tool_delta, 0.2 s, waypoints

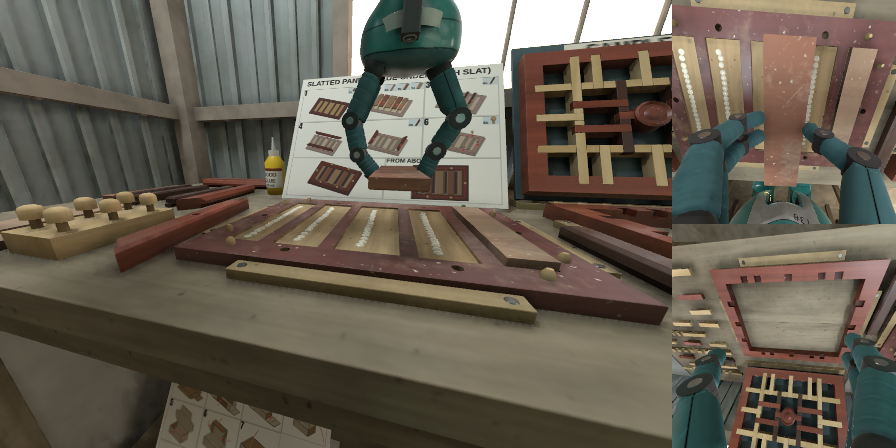R 428 -109 87, 24 94 24, -95 17 26, 126, tips 0 -75 146, 12 74 147, -12 74 147. L 68 9 255, -1 100 0, 97 1 -24, 40, tips 0 29 146, 12 -28 147, -12 -28 147. Base. Head 14 17. Camera 93, 0 30 96, 100 0 0

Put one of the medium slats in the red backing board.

R500500500500500500500i500500500m500500500 L503535520499500500485t500490498i500509498m500509498 B500500500
